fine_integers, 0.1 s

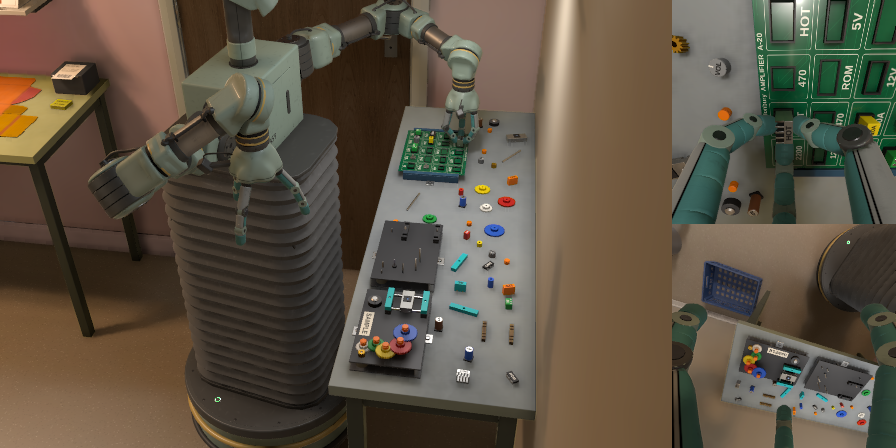R 285 -443 321, 0 0 -100, 0 100 0, 142, tips 0 -82 147, 71 41 147, -71 41 147. L 450 416 44, 1 -4 -100, -76 -65 2, 15, tips 0 16 146, 14 -8 147, -13 -7 146. Base. Camera 905 -1489 1164, -33 74 -59, 92 38 -4
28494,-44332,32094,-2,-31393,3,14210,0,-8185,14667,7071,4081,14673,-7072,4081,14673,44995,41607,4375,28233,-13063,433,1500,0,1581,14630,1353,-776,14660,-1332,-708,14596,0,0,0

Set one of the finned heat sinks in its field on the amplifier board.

28491,-44331,32096,-1,-31401,-11,14210,0,-8180,14669,7068,4079,14675,-7068,4079,14675,44974,41586,4227,28228,-13056,425,40,0,1000,14365,674,-175,14297,-1105,-534,14491,-6,-4,-2
